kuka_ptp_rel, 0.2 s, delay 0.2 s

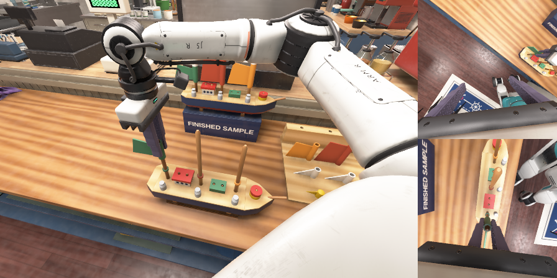R joints 102 26 -94 91 -79 92 20, 476 -99 207, -1 -1 -100, -70 71 0, 20. L joints 151 30 -123 64 134 -115 29, 434 270 516, 0 0 -100, 0 -100 0, 128. Torso joints 364. Base. Head -32 44. Camera 140 -44 547, 61 -38 -69, -53 -85 0

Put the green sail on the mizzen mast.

R: PTP_REL {A1 -1.62, A2 0.06, A3 -0.89, A4 0.30, A5 -1.53, A6 -1.60, A7 0.20}
R: GRIP(0.0)
